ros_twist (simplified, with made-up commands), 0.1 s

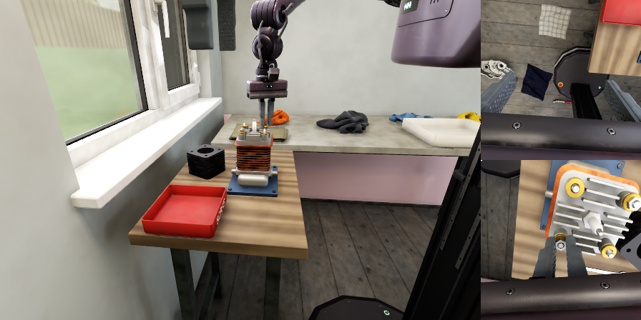R 398 -231 191, 0 0 -100, 95 32 0, 12. L 434 227 399, 0 0 -100, 0 -100 0, 110. Base. Camera 369 512 383, 14 -91 -40, -99 -14 -2

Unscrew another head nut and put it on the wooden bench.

right_twist: {linear: {x: 0.000, y: 0.000, z: 0.000}, angular: {x: 0.00, y: 0.00, z: 0.00}}
right_gripper: {position: 0.027}
left_twist: {linear: {x: 0.000, y: 0.000, z: 0.000}, angular: {x: 0.00, y: 0.00, z: 0.00}}
left_gripper: {position: 0.110}
cmd_vel: {linear: {x: 0.000, y: 0.000}, angular: {z: 0.00}}
